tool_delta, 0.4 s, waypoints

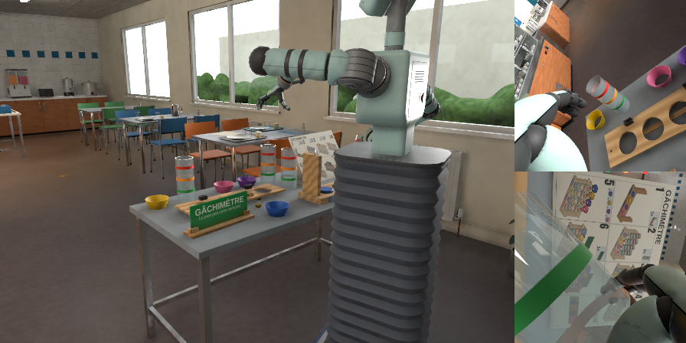R 555 427 2018, 39 67 63, -84 -2 55, 81, tips 11 -7 104, 18 89 102, 3 89 104. L 69 151 1594, 0 100 0, 83 0 -56, 81, tips 12 31 88, 18 -110 89, 3 -111 91. Base. Camera 621, 0 25 97, 100 1 0

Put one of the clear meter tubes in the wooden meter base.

R503506493483471492487t498527500i499477502m500477500 L500500500500500500500t501500500i500501500m500501500 B500500500
